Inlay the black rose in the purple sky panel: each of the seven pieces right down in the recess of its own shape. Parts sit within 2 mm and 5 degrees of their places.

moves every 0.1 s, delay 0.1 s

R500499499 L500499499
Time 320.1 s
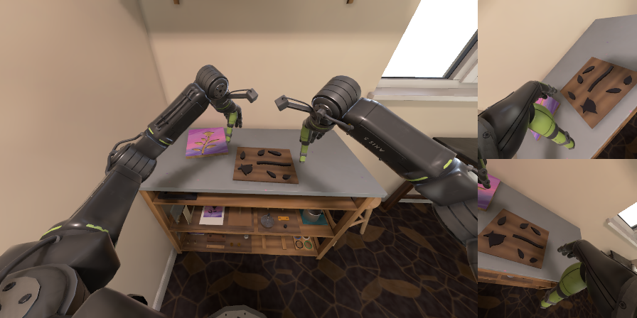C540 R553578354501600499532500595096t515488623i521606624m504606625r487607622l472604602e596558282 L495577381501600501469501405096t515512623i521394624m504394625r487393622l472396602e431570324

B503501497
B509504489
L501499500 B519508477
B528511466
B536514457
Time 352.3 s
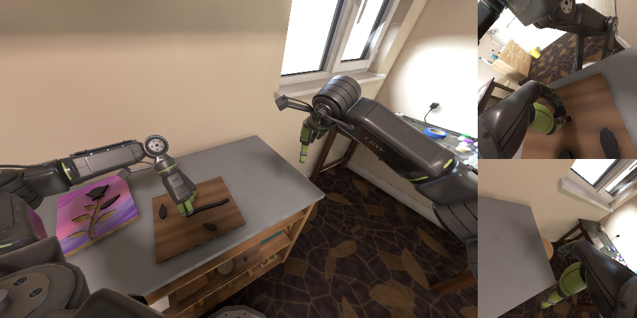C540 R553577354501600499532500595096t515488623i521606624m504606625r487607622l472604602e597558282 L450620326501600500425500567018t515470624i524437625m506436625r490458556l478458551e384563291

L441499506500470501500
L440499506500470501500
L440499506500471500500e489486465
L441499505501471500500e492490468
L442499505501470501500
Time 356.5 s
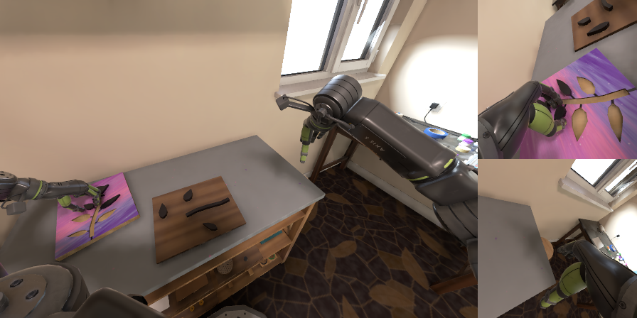C540 R553577354501600499532500595096t515488623i521606624m504606625r487607622l472604602e597558282 L360630335500600502436501423027t515475624i524432625m506432625r490458557l478458551e373552256

L501497499r500501506l501502505
L501491499r500501505l501500503
L505485499500502500500r500500504l500500503
L515480499500507500500r500500502l500500502
L527479499500514500500t500498500m500501500r500501503l501501503
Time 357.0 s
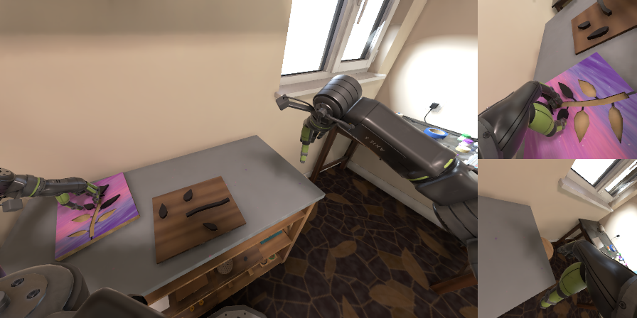C540 R553577354501600499532500595096t515488623i521606624m504606625r487607622l472604602e597558282 L362626335500600502434501425029t515475624i524431625m506431625r490459564l478460557e373551255

L542484500500522500500t501493499i500502500m500503499r500501501l501501501
L552490500500528500500t500498500i500501500m500501500r500500501l501500501
L556494500499530500500t501494499i499503500m500503499r500500499l500500499
L557497501499531500500t500503500i500501500m501500500r500500501l500500501
L557498501500531499500
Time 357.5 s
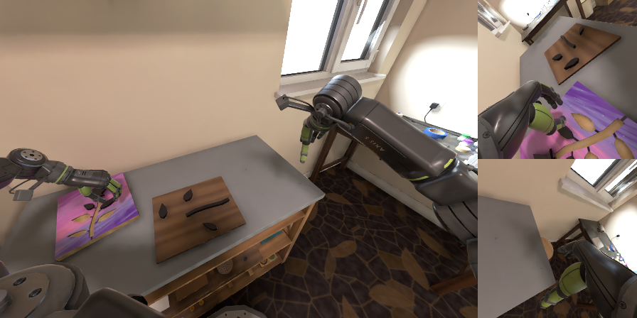C540 R553577354501600499532500595096t515488623i521606624m504606625r487607622l472604602e597558282 L386620336499600501407500463021t515469624i523434625m506434625r490460565l479461559e373550257

L557499500500530499500i500499500m500499501
L556499499499530500500i500499500
L556499499499530500500
L557499500500530499500
L557498500500530499500
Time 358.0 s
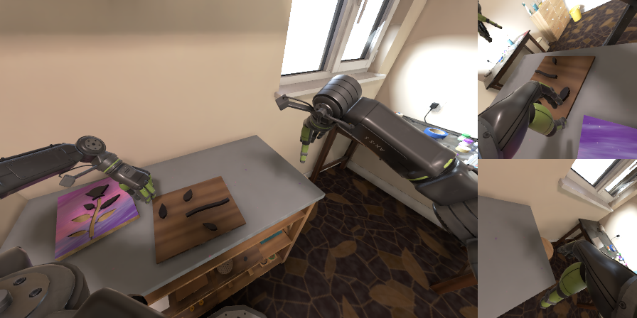C540 R553577354501600499532500595096t515488623i521606624m504606625r487607622l472604602e597558282 L417620336500600501402500521026t515474624i524433625m506433626r490460566l479461560e375555272

L556498500500530500500
L556499500500530500500
L556500499500530500500e531513546
L556500500500530500500e536511545
L556501500500530500500e543510546
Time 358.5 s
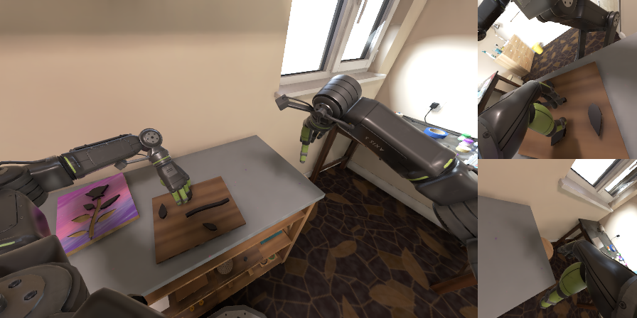C540 R553577354501600499532500595096t515488623i521606624m504606625r487607622l472604602e597558282 L448620337500600501430500571026t515474624i524433625m506433626r490460566l479461560e387564295

L552505499500528500500
L542508499500523500500
L529509499500516500500
L515509498500508500500
L505508499500503500500
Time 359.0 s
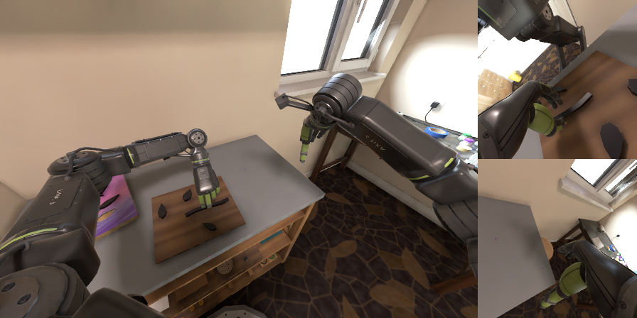C540 R553577354501600499532500595096t515488623i521606624m504606625r487607622l472604602e596557282 L470624337500600500465500594026t515474624i524433625m506433626r490460566l479461560e407568314

hold
L501500499
hold
hold
L501503498501500500500
L501507497
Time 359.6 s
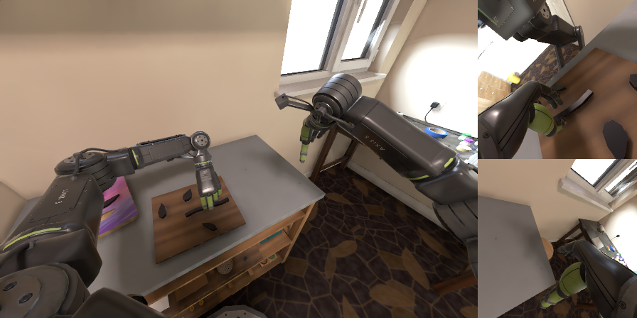C540 R553577354501600499532500595096t515488623i521606624m504606625r487607622l472604602e596557282 L471626337500600500466500594026t515474624i524433625m506433626r490460566l479461560e409570315

L500509498
L500508499t500496500i500504500m500506499
L501506499
L501503499i500504500m500505500
Lt500497500i500504500m500504500
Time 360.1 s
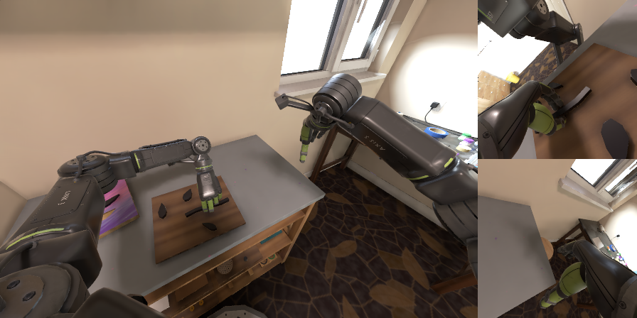C540 R553577354501600499532500595096t515488623i521606624m504606625r487607622l472604602e596557282 L471630337500600501467499594018t515470624i524436625m506438625r490460566l479461560e410571315

Li500504500m500504500
Lt500497500i500505500m500505500
Lt500497500i500505500m500504500
Lt500501500i500505500m500499500
Lt499500500i500501500m500501500
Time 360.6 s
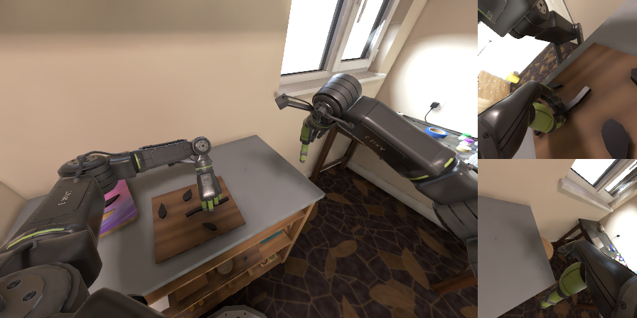C540 R553577354501600499532500595096t515488623i521606624m504606625r487607622l472604602e596557282 L471631337500600501467499594010t515468624i524442626m506443626r490460566l479461560e410572315

Lt500494499i499502499m500503499r500500499l500500499
Lt501487497i499504498m500506498r500500497l501500497
Lt502485496i499506498m500507497
L501493499r500500497l501499497
L499486498500499500500t501486496i499507498m499508497r500500497l501500497
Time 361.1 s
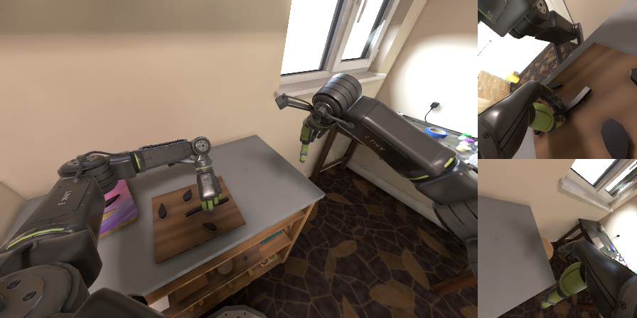C540 R553577354501600499532500595096t515488623i521606624m504606625r487607622l472604602e596557282 L471630337500600501466499594008t515466624i524443625m507443625r490460564l479461557e410572315

L492479498500496500500r500500497l500500498
L482476497500492500500r500500497l500500498
L466479495500484500500
L452485494500478499500t501486495r500499497l500499498e456485465
L444492493500475500500
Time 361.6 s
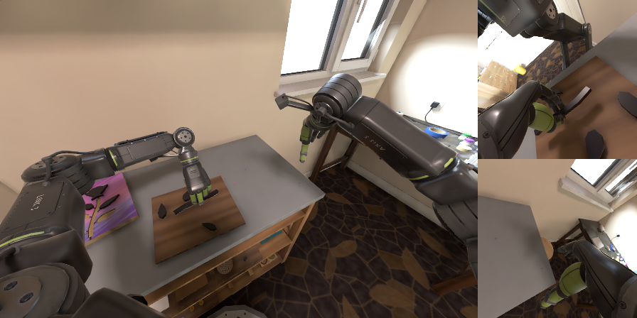C540 R553577354500600499532500595096t515488623i521606624m504606625r487607622l472604602e596557282 L459620336500600501450499586008t515467624i524443626m506444626r490460560l479460554e400567309

L443495493500474500500
L444498492500474500500r500499498l500499498
L444499493500474500500
L443499493500474500500
L443499493500474500500r499498499
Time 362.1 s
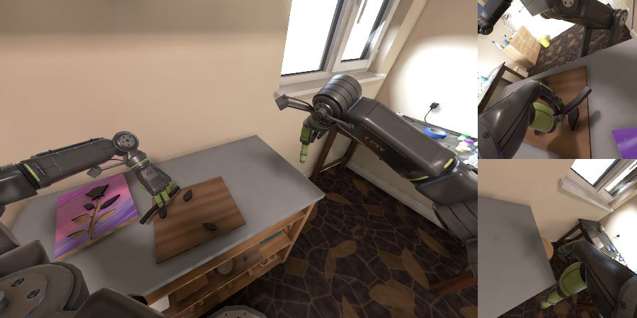C540 R553577354501600499532500595096t515488623i521606624m504606625r487607622l472604602e597558282 L425619332501600501412500548008t515467624i524443626m506444626r490459556l478459551e378558279

L443499493500474500500
L443499493500474501500
L443499493500475501500e493491470
L443499493500475500500
L443500494501474500500
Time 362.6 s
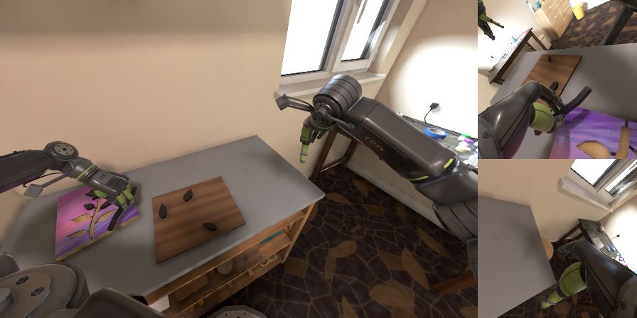C540 R553577354501600499532500595096t515488623i521606624m504606625r487607622l472604602e597558282 L396620329501600501400500505008t515467624i524443626m506444626r490457556l478459551e373552263

L445503493500475501500
L454506493500479501500
L466509495500484501500
L481509497500491501500
L492508499501496501500
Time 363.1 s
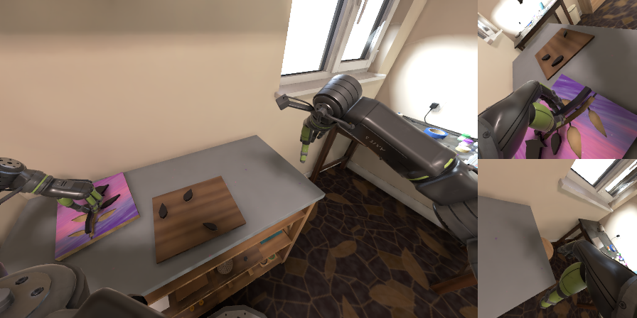C540 R553577355501600499532500595096t515488623i521606624m504606625r487607622l472604602e597558282 L372623326500600501406500466008t515467624i524443626m506444626r490457556l478459551e373550256

L498506499
L500503499500500500500
hold
hold
hold
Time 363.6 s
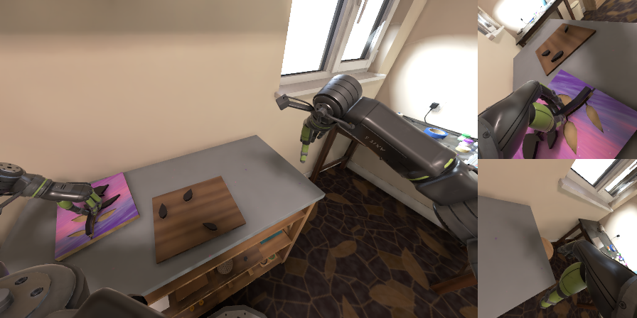C540 R553577354501600499532500595096t515488623i521606624m504606625r487607622l472604602e597558282 L370626326500600501406501465008t515467624i524443626m506444626r490457556l478459551e373551256

L501500499500501499500
L500502499501502497500
L500503500501503497500
L500503500
L500504499
L501504499
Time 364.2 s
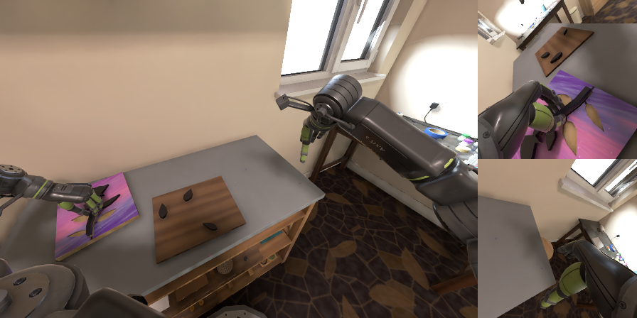C540 R553577354501600499532500595096t515488623i521606624m504606625r487607622l472604602e597558282 L370628326504600502405504468008t515467624i524443626m506444626r490457556l478459551e373552259

L501504499
L501503499
L501501499
L501498499
hold
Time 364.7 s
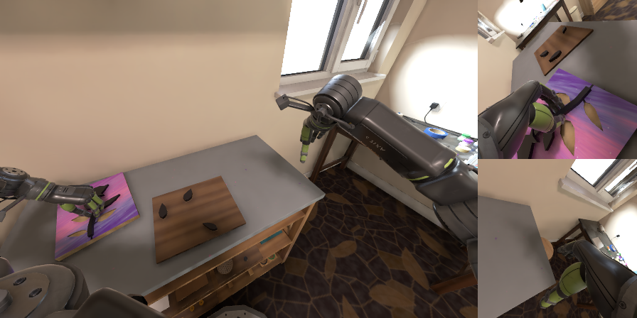C540 R553577355501600499532500595096t515488623i521606624m504606625r487607622l472604602e597558282 L370630327503600502405504468008t515467624i524443626m506444626r490457556l478459551e373552260

hold
hold
hold
hold
Lt501492498i499505499m500505498
Lt500499500i500501500m500501500
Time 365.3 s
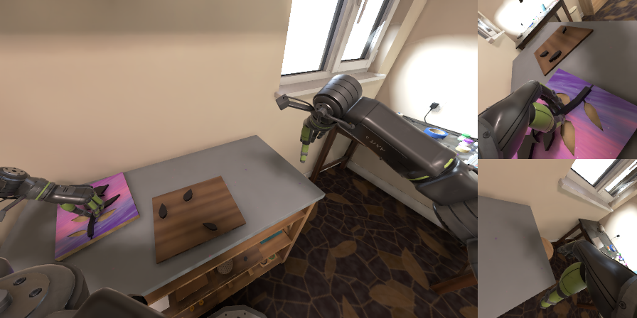C540 R553577354501600499532500595096t515488623i521606624m504606625r487607622l472604602e597558282 L370630327503600502405504468008t515467624i524443626m506444626r490457556l478459551e373552260

Lt500502500i500498500m500498500
Lt500503500i500496500m500496500
Lt500504500i500495500m500495500
hold
Lt500499500i500496500m500496500r500502504l500500502
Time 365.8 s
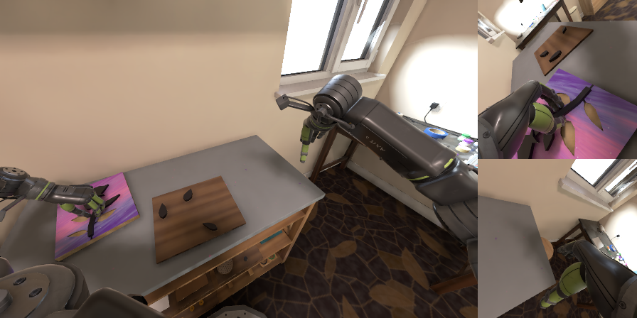C540 R553577354501600499532500595096t515488623i521606624m504606625r487607622l472604602e597558282 L370630327503600502405504468017t515471624i524439626m506439626r490457556l478459551e373552260

L501499499t500498500r500501504l500501503
L501497499i500499499m500499499r500502507l501502506
L501491499
L504485499r500499503l500500503
L513481499500499499500r500500502l500500502
